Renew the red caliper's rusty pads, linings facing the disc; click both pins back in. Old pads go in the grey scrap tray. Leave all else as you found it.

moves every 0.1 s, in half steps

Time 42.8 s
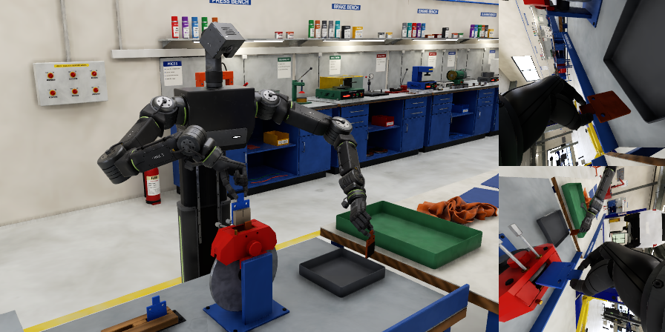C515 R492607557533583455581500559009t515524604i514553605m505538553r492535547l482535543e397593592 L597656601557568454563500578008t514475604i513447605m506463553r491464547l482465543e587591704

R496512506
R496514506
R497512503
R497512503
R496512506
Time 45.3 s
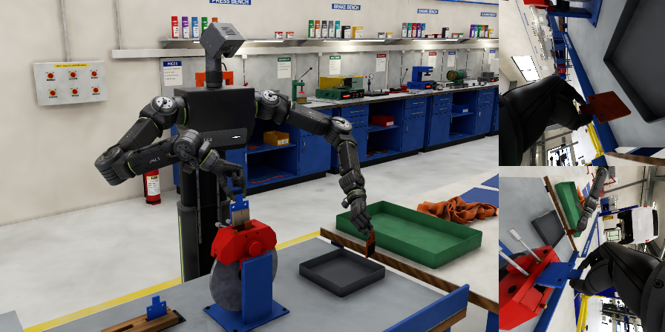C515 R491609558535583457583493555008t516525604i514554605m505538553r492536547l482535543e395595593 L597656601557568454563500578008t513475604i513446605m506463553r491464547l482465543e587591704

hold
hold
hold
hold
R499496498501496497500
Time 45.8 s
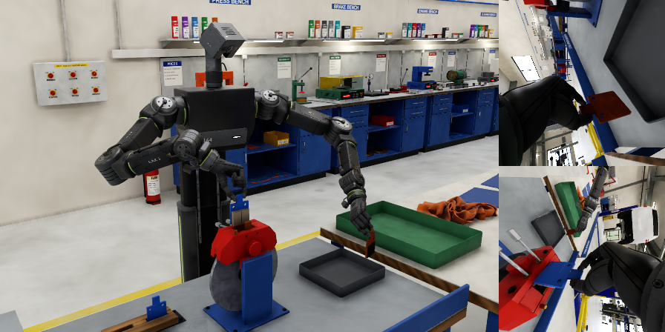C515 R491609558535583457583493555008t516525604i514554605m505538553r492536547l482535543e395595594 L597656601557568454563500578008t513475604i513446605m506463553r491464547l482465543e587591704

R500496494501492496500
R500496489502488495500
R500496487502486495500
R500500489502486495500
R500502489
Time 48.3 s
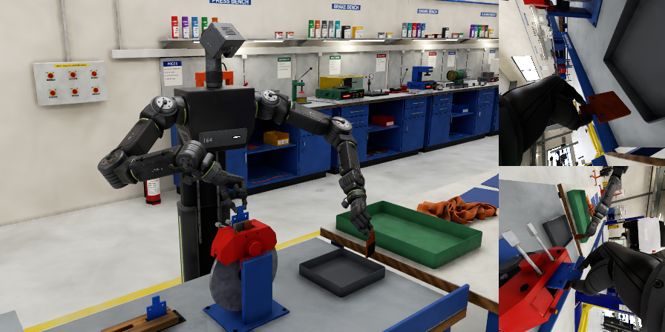C515 R492617558537583458577498564009t514524604i514553605m505538553r492536547l482535543e396597594 L597656601557568454563500578008t513475604i513446605m506463553r491464547l482465543e587591704

R498514501
R499514503
R497512503
R497512503
R497512503
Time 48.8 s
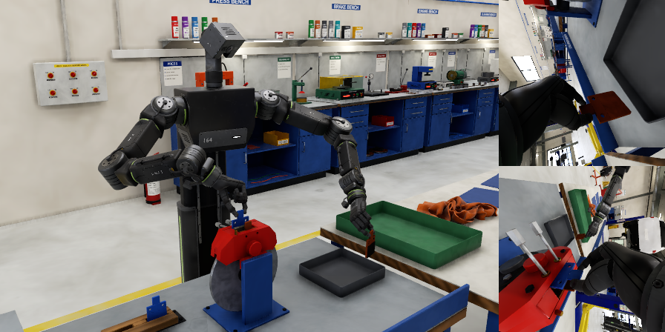C515 R492621558537583458577498564009t514524604i514553605m505538553r492536547l482535543e396599595 L597656601557568454563500578008t513475604i513446605m506463553r491464547l482465543e587591704

R499512503
R499512503
R499514503
R499514503
R497514503
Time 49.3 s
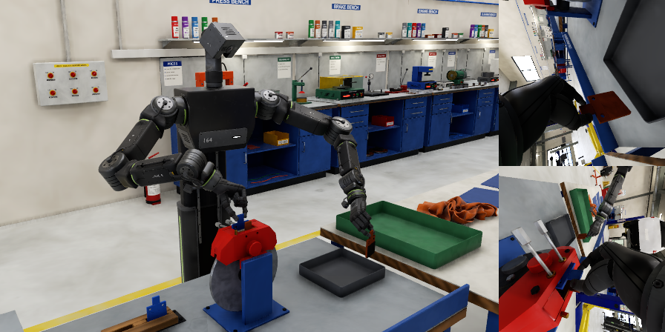C515 R492624558537583458577498564009t514524604i514553605m505538553r492536547l482535543e396600596 L597656601557568454563500578008t513475604i513446605m506463553r491464547l482465543e587591704

R496512501
R496512501
Lt502483494
hold
hold
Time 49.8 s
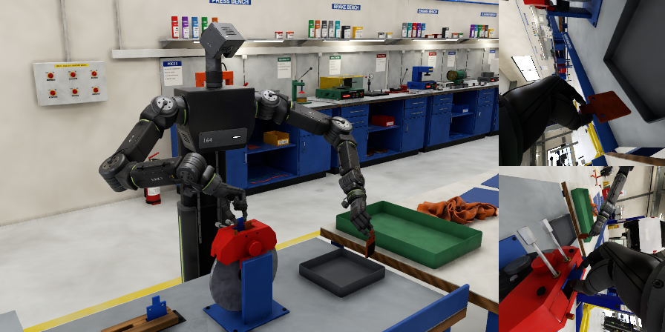C515 R492626558537583458577498564009t514524604i514553605m505538553r492536547l482535543e396601596 L597656601557568454563500578008t514475604i513446605m506463553r491464547l482465543e587591704

R499500503t500512496i501488496 L495524504497500497500
Rt500504499i500496499 L491554505494500494500
Rt500499500i500501500 L490582508492500490500
Rt500499500 L487594511492500488500
Rt500499500i500502500 L481588517492500490500
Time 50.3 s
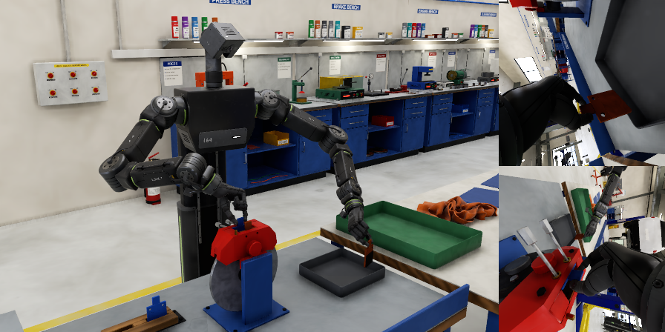C515 R492626558537583458577498564011t514522605i514555605m505538553r492536547l482535543e396601596 L596667601559564452563500578008t514475604i513446605m506463553r491464547l482465543e582601705

R498494501t500498500i500502500 L473574524
R489468498t500494500i500506500m500500501r500499501l500499501 L463554534
R474444492497500499500t499488500i500512501m500499505r500499504 L455536541503498501500
R435448478492502494500m500498506r500499503l500499503 L448530546506498506500
R396468463487504492500t499493500i499507500m500499506r500499506 L442530546511500513500
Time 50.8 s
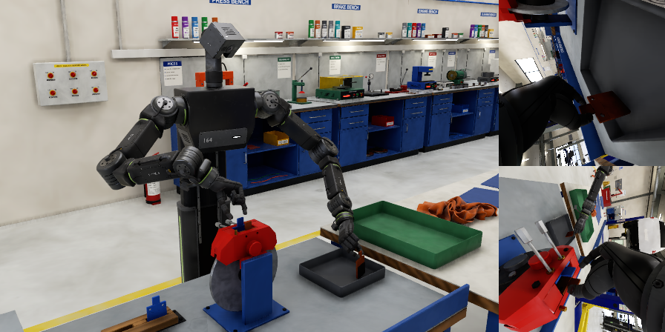C515 R489620557537582457577498564026t513512605i514566606m505536557r492535550l482534544e394598596 L589678607560563451562500578008t513475604i513446605m506463553r491464547l482465543e574613711

R364492450483506489500m500500505l501499505 L446542545516500520500
R351504444483508489500e395466550 L450552539521500524500
R352522446483508489500i500501500r500500502l500499503 L462558530523500528500
R355540449484508491500 L472554523523500528500
R365568459487506494500m500500501l500500501 L481546517519500525500
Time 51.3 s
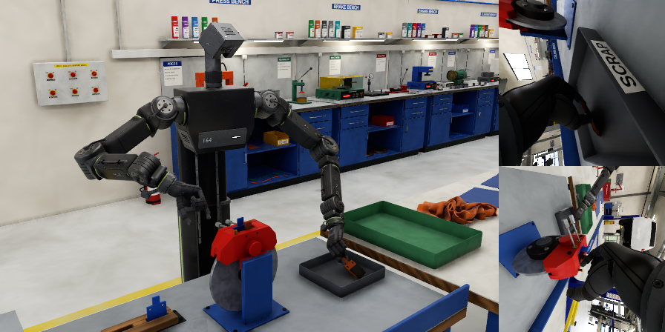C515 R461622546541574447580499560031t513509605i513569605m505536562r492534555l482533549e374592606 L579688614549577460562500578008t514476604i513446605m506463553r491464547l482465543e576610710

R376592467490504495500 L489536512515500518500
R393616478 L494522508510500511500
R409630488496502499500
R421640494
R431644497e525556517
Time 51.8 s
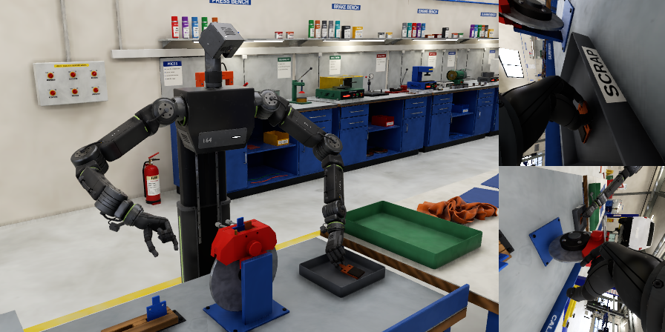C515 R439644540542570443581499559031t513509605i513569605m505536563r492534555l482533550e369598614 L578693616542584466562500578008t514476604i513446605m506463553r491464547l482465543e578608705

R446636498
R462626501
R480604503
R491582503
R497550503
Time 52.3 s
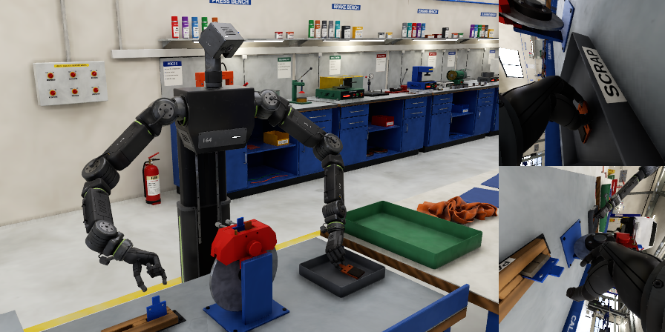C515 R431667539542570443581499559031t513509605i513569605m505536563r492534555l482533550e377608615 L578693616542584466562500578008t514476604i513446605m506463553r491464547l482465543e578608704

R499526503
hold
hold
hold
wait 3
R501496502 L501500504
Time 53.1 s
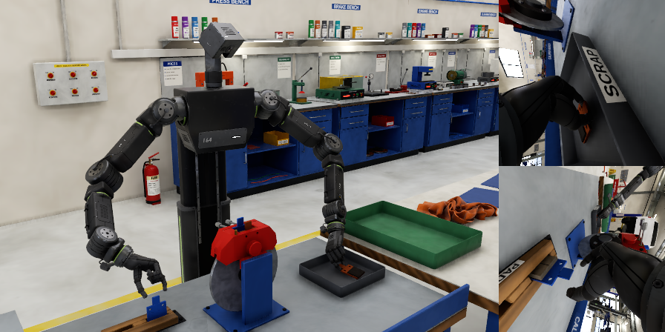C515 R431672540542570443581500559031t513509605i513569605m505536563r492534555l482533550e379610615 L578693616542584466562500578008t514476604i513446605m506463553r491464547l482465543e578608705

R503496501
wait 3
Lt501487496i502513496
Lt500496499i500504499
Lt500501500i500499500
Lt500501500i500499500
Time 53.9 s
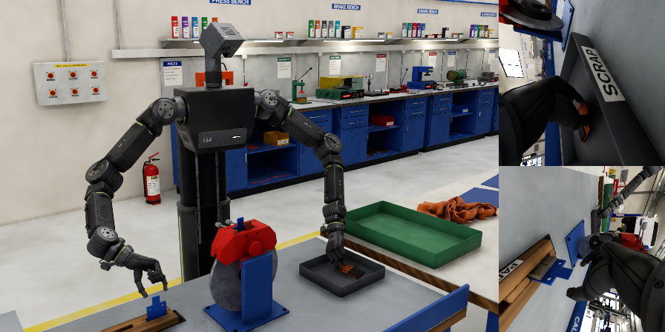C515 R432671539542570443581500559031t513509605i513569605m505536563r492534555l482533550e379610615 L578694616542584466562500578010t513477604i513445605m506463553r491464547l482465543e578607705

Lt500502500i500498500
Lt500502500i500498500
Lt500507500i500493500m500501503r500502502l500501503
Lt500512500i500488500m500500505r500503503
Lt499511500m500500505r500501505l501502505
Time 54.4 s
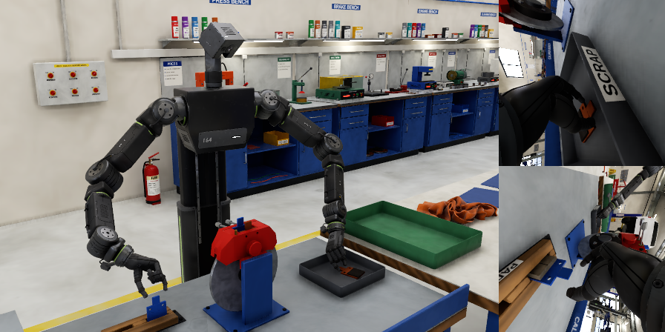C515 R432671539542570443581500559031t513509605i513569605m505536563r492534555l482533550e379610615 L578694616542584466562500578020t513483604i513438606m506463556r491466549l482466545e578607705

Lm500500505r500500504l500500503
Li499497500m500500504r500500502l500500502
Lm500500503r500500502l500500501
L499492503m500500502l500500501
L497464503r500500502
L494428502r500500502l500500501
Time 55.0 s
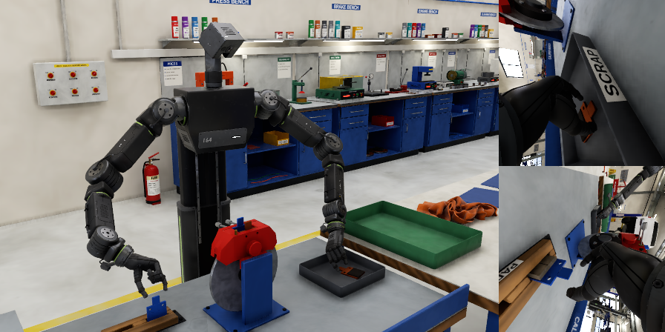C515 R432671539542570443581500559031t513509605i513569605m505536563r492534555l482533550e379610615 L578692616542584466562500578031t513491604i512431605m506463562r492466554l481466549e578607705

L484390497
L470368487497502499500
L451362470497504497500
L434368451494506494500
L421376437493506492500
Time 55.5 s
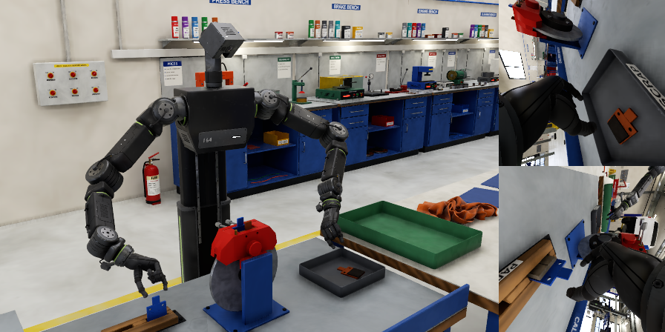C515 R432671540542570443581500559031t513509605i513569605m505536563r492534555l482533550e379610615 L571668612543583464564500577031t512491604i512431605m506463562r492466555l481466549e585596708

L413382429493506492500
L410386426493508492500
L410386424491508493500
L408388424491508493500
L408388424491508493500
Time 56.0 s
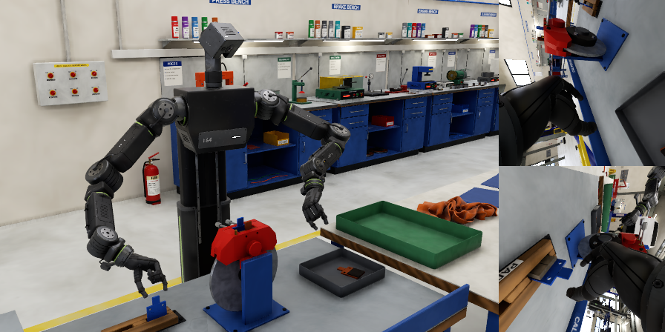C515 R432671539542570443581500559031t513509605i513569605m505536563r492534555l482533550e379610615 L554645596546578458567500574031t512491604i512431605m506463562r492466555l481466549e584596696

L407388422491506493500
L407390422491508493500
L402400420493508492500e461488382
L396412416493510492500e450484377
L387432413494512494500e437484374
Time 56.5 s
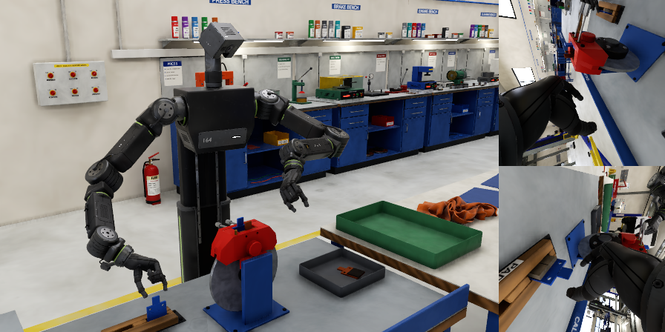C515 R432671539542570443581500559031t513509605i513569605m505536563r492534555l482533550e379610615 L535624580548573452571500570031t512491604i512431605m506463562r492466555l481466549e578595674

L379450409494512496500
L374474408497514497500
L373494411497516499500
L382508418497516499500
L394514427498514501500
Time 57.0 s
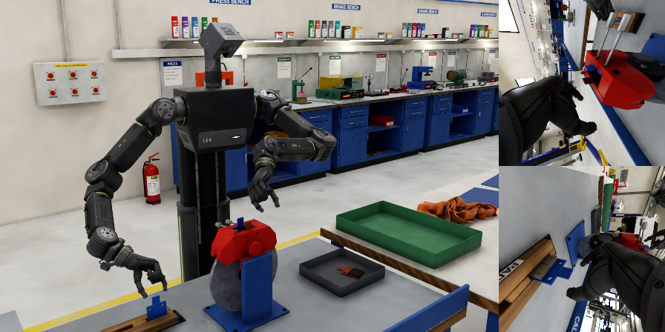C515 R431671539542570443581500559031t513509605i513569605m505536563r492534555l482533550e379610615 L510619561545571446577499563031t512491604i512431605m506463562r492466555l481466549e561594652

L414514443498510501500
L434512457498508501500
L460508476498506501500
L481504488
hold
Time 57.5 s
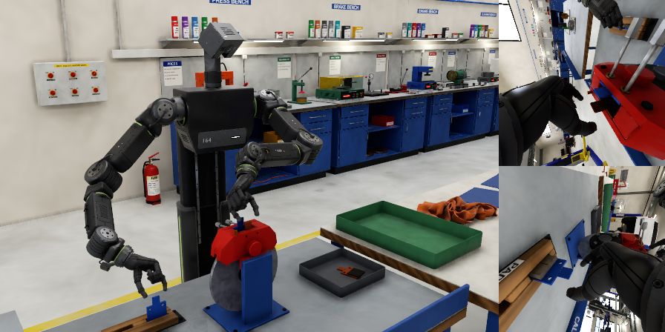C515 R431671539542570443581500559031t513509605i513569605m505536563r492534555l482533550e378610615 L497621551542571443581500559031t512491604i512431605m506463562r492466555l481466549e549594644

hold
L501500504
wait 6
L503498503
hold
hold
hold
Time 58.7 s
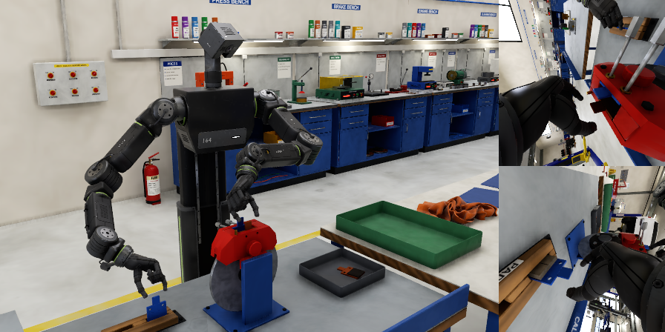C515 R431671539542570443581500559031t513509605i513569605m505536563r492534555l482533550e379610615 L497621551541571443581500559031t512491604i512431605m506463562r492466555l481466549e549594644

R501508502t500503500i500497500 L501512504t500497501i500503500l501501501
R501516502t500509500i500492500 L499524504t500491501i500508500
R501524502t500512500i500488500 L499532504t500488500i500512500
R501526502t500511500i500488500 L499530504t500489500i500513500
R501524502t500503500i500496500 L501520504t500491500i500506500
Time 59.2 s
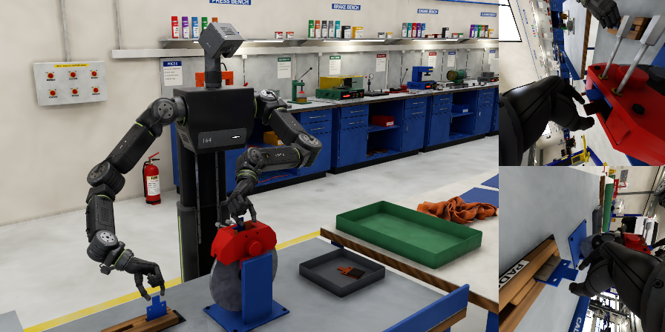C515 R431674539542570443581500559017t513518605i513560606m505536563r492534555l482533550e381611615 L497625551541571443581500559017t513482605i512440606m506463562r492466555l482467550e548596644

R501518504t500506499i501494499m500500499r500500499 Lt500496500i500505500
R501512504t501512497i502488497m500500497r500500498l500500498 Lt500500499
Rt501518495i502482494r500500497l501500498 L501500504t501494498i502510498m500500499r500500499l500500499
Rm500500497 Lt502487496i503516495m500500497r500500497l500500498
Rt502517495i502483494m500500497r500500498l501501498 Lt502483495i503518493l501500498
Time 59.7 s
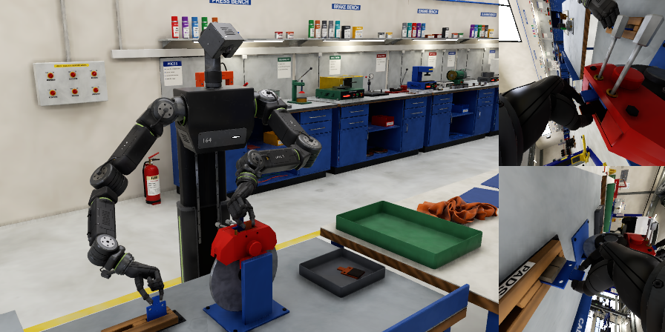C515 R431677539542570443581500559008t512524604i513553605m506536559r492534553l483533548e383613614 L497627551541571443581500559009t513476604i513446606m506463561r492466554l482467549e548597645

Rr500500498 Lm500500497l501500498
Rm500500497r500500498l500500498 Lt502482494i503518493m500500497r500500498l501500498
Rr500500498l500500498 Lr500500498
Lm500500497r500500498l500500498
R501488502m500500498r500500498l500500498 L501496504
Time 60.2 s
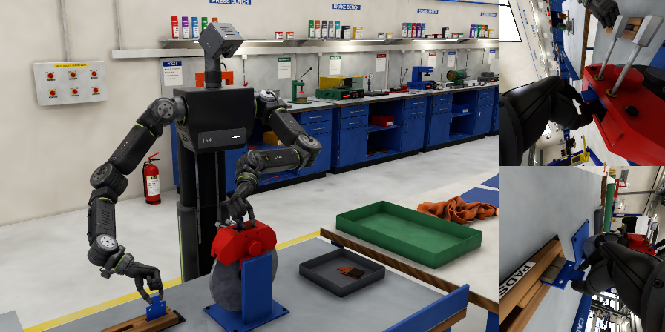C515 R431677539542570442581500559008t512524604i513553605m506536556r492534550l482534545e383613614 L497627551541571443581500559008t513476604i514447605m506463556r492466551l482467546e548597645

R501466502 L499490504m500500498r500500498l500500498
R501440502e466470499 L499478504m500500498r500500498
R501416504m500501498r500501499l500501499 L499458504
R504392505 L500432506
R508370504500498500500 L500404506m500499499r500499499l500499499e510448481
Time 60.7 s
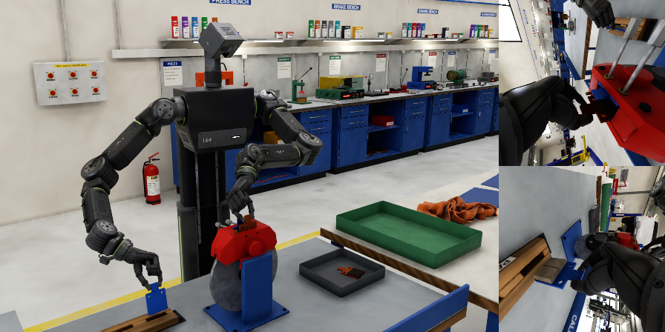C515 R431667539541571442581500558009t513524604i513553605m506537553r492534548l482534543e376607615 L497622552541571443581500559008t514476604i514447605m506463554r492467549l482467544e549594644

R513350502 L510382509500498500500
R521342499r499501499l500501500 L526372519500496500500
R534340499e470430481 L558394537500490500500
R548344498e484438474 L593436560500484500500r500499499l500499499
R564348496 L625478577500480500500
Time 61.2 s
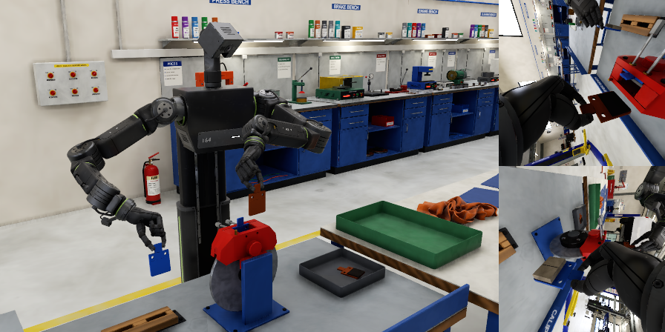C515 R437633538541571443581500559009t513524604i513553605m506537553r491535547l482535543e367593613 L506601557545571445578500563009t514476604i514447605m506462553r492465548l482466543e556584644

R580358497 L641506586500478500500
R597370500 L644526585500478500500
R614386504 L643544581500480500500
R627406512 L640562572499482498500e575522611
R639426521 L636580562499486498500e565522613
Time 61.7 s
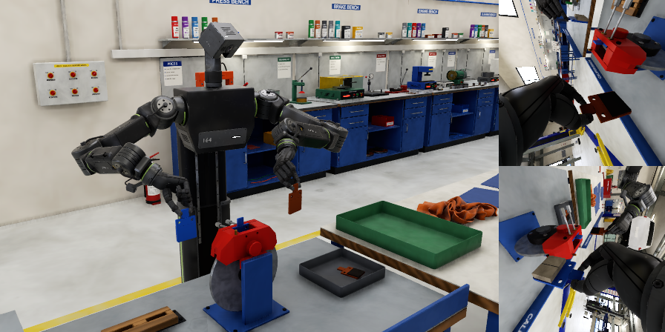C515 R458610538541571443581500559009t513524604i513553605m506537553r491535547l482535543e374589604 L535608573551570451568501573009t514476604i514447605m506462553r492465547l482465543e575588664

R647448533 L629596554499490498500
R649466545 L625608547499492498500
R643484556 L619614543499494498500
R626496562 L618616541
R603504559 L616618540499496498500
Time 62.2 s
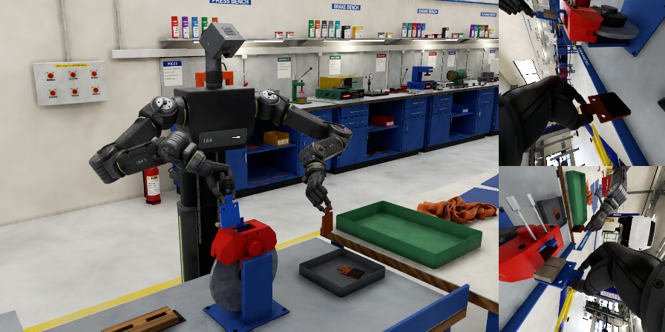C515 R487606547541571443581501559009t513524604i513553605m506537553r491535547l482535543e390593595 L560630581554570453565500576009t514476604i514447605m506462553r492465547l482465543e583593685

R581506550 L615618538499496496500
R555504536 L609612538499496496500
R529502524 L599602535499496498500
Re508498497 L585586530499496498500
L568570525
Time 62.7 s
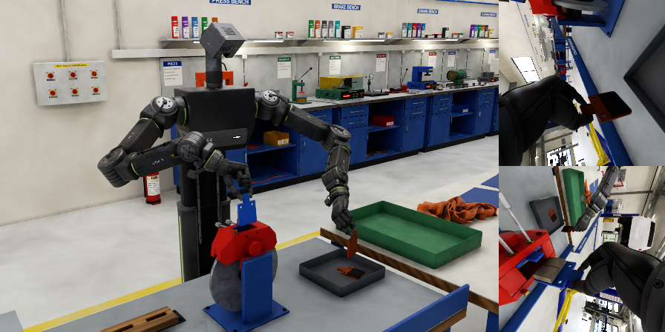C515 R496607553542571443581500559009t513524604i513553605m506537553r491535547l482535543e397596593 L579650587556569454563500578009t514476604i514447605m506462553r492465547l482465543e584597695

L546548518
L525526510
R499498503t500517494r500501499
hold
L499498503
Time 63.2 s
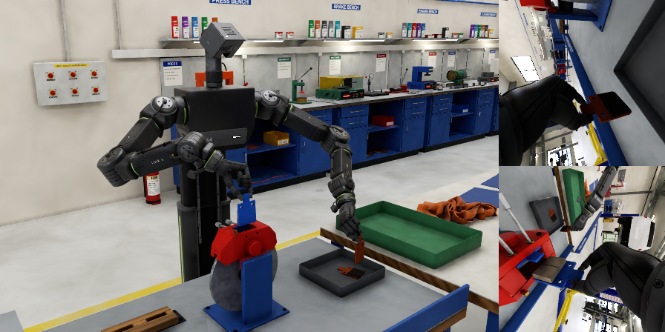C515 R496607553542571443581500559009t513524604i513553605m506537553r491536547l482535543e396595593 L585656589557569455562500578009t514476604i514447605m506462553r492465547l482465543e583598696

hold
hold
hold
hold
R497498503 L496496501
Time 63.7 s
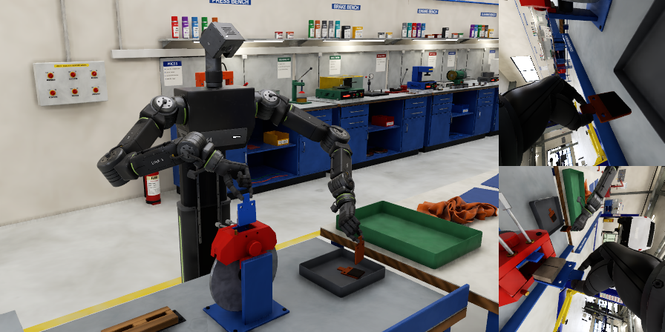C515 R496607553542571443581500559009t513524604i513553605m506537553r491536547l482535543e397595593 L585656589557569455562500578009t514476604i514447605m506462553r492465547l482465543e583598696

hold
hold
L496498501
Lt502483494r499499499
hold
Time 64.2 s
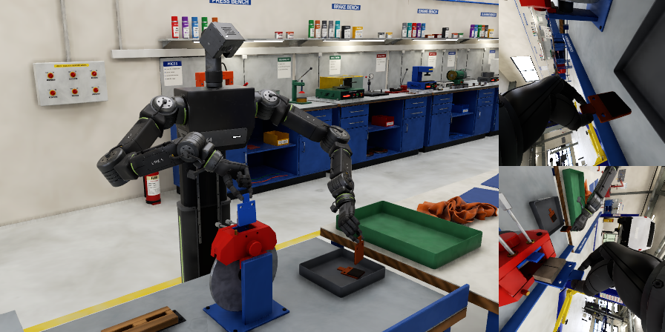C515 R496607553542571443581500559009t513524604i513553605m506537553r491536547l482535543e396595593 L585656589557569455562500578009t514476604i514447605m506462553r492465547l482465543e583598696

hold
R497500503502502499500
R494502502503502497500
R492506501504500494500
R489510500506500492500
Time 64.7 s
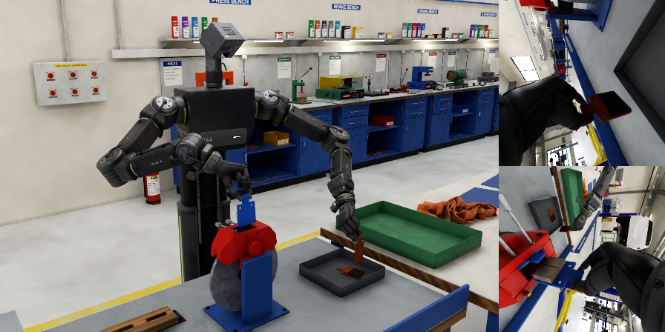C515 R495608553543571444581498559009t513524604i513553605m506537553r491536547l482535543e396596594 L585656589557569455562500578009t514476604i514447605m506462553r491464547l482465543e583598696

R489512500506500492500
R492512501
R494512502
R496512501
R499510498498500501500
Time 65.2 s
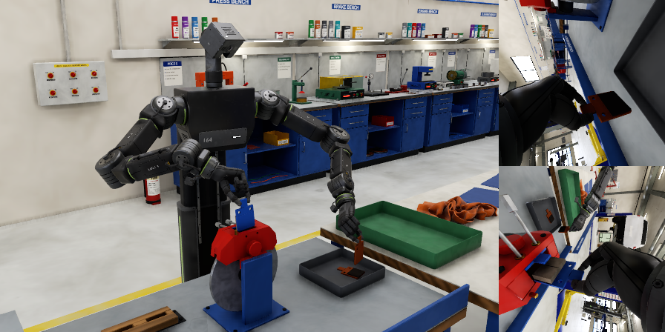C515 R494611552545571445581494559009t513524604i513553605m506537553r491536547l482535543e394598595 L585656589557569455562500578009t515476604i514447605m506462553r491464547l482465543e583598696

R501510497
R506510498497500503500
R506510498497500503500
R508508497498500505500
R506508498496500506500
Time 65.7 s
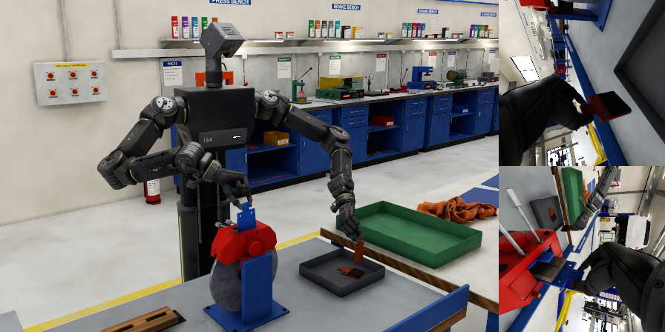C515 R496613551543571444581497559008t513524604i513553605m506537553r491536547l482535543e396598595 L585656589557569455562500578009t515476604i514447605m506462553r491464547l482465543e583598696

R506508500
R505508502497500503500
R503510503497500503500
R503510503
R501512504
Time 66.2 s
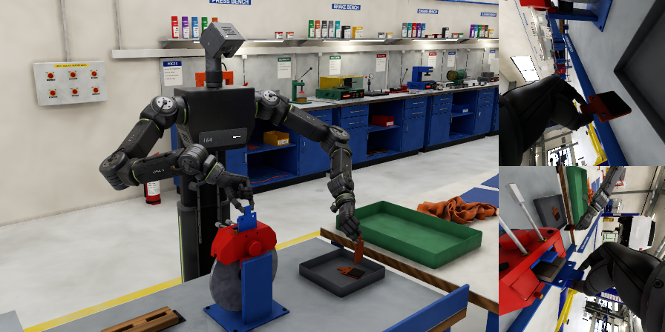C515 R497615551542571443581500559008t513524604i513553605m506537553r491536547l482535543e397599595 L585656589557569455562500578009t515476604i514447605m506462553r491464547l482465543e583598696

R501512502
R499512503
R499512503
R499512503
R499512503
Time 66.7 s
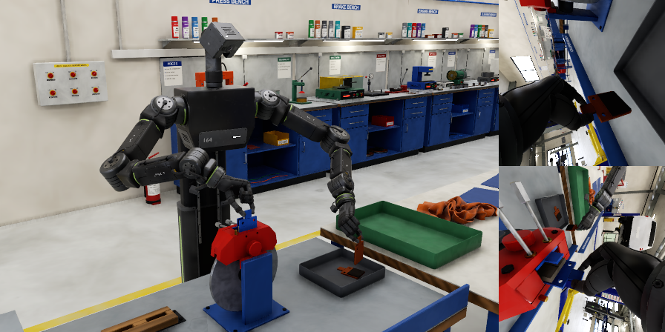C515 R497618551542571443581500559008t513524604i513553605m506537553r491536547l482535543e397600595 L585656589557569455562500578009t515476604i514447605m506462553r491464547l482465543e583598696

R499514503
R499514503
R499512503
R499512503
R497512503
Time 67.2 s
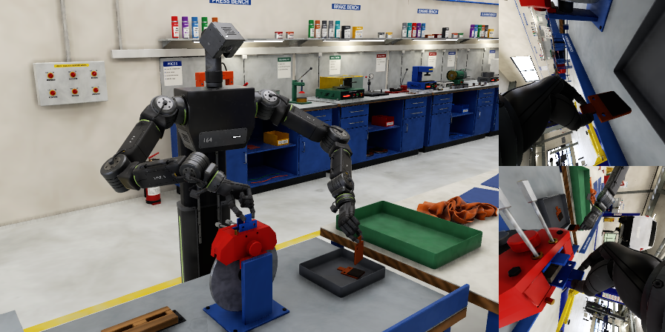C515 R497622551541571443581500559008t513524604i513553605m506537553r491536547l482535543e398601596 L585656589557569455562500578009t515476604i514447605m506462553r491464547l482465543e583598696

R497512503
R497512503
R499512503 Lt500483495i502519493
R499512503
R499512503
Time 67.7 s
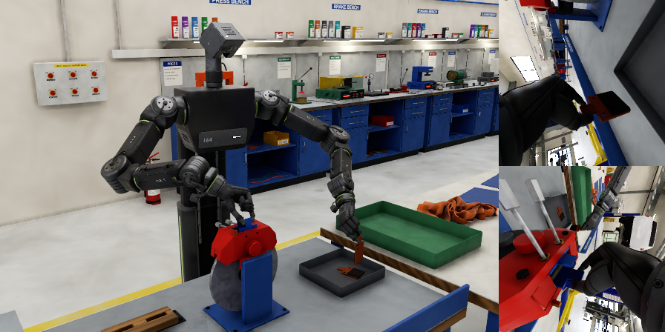C515 R497624551541571443581500559009t513524604i513553605m506537553r491536547l482535543e398602597 L585656589557569455562500578009t514477604i513448605m506462553r491464547l482465543e583598696

R499512503
R499512503
R499510503
hold
hold
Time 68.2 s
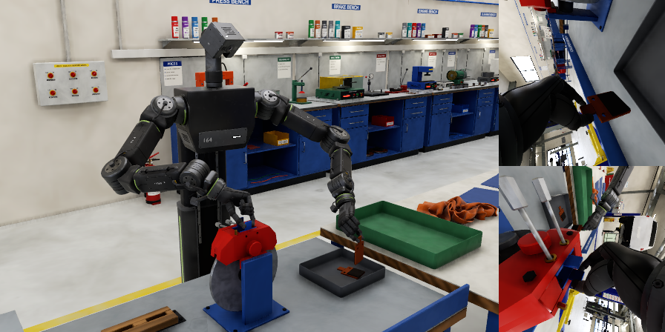C515 R497627551542571443581500559009t512524604i513553605m506537553r491536547l482535543e398603597 L585656589557569455562500578009t514477604i513448605m506462553r491464547l482465543e583598696

hold
R499500503t500509498i502491498 L495524504497500497500
Rt501500500i500499500 L493554505494500494500
Rt500499500i500501500 L490582508490500491500
Rt501499500i500502500 L487592511490500489500
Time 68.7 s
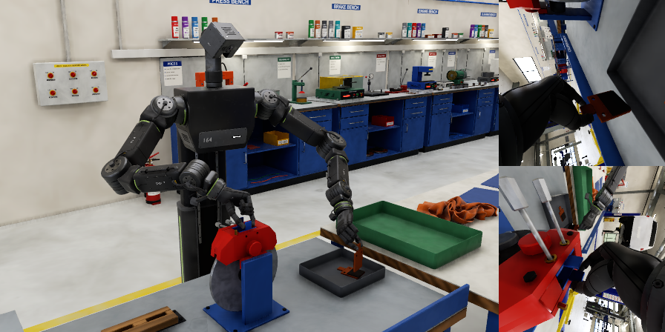C515 R497627551541571443581500559012t512522604i513555605m506537553r491536547l482535543e398603597 L584664589559565452563500578009t514477604i513448605m506462553r491464547l482465543e580604696

Rt500499500i500502500 L481588517492500490500
R499494503t500498500i500503500 L473574524495500491500
R495472504t500496500i500503500 L461554533499500496500
R486452509499498496500t500497500 L454536539501500502500
R455460524498494488500i500502500m500499503r500499502l500499502 L448530544505500509500
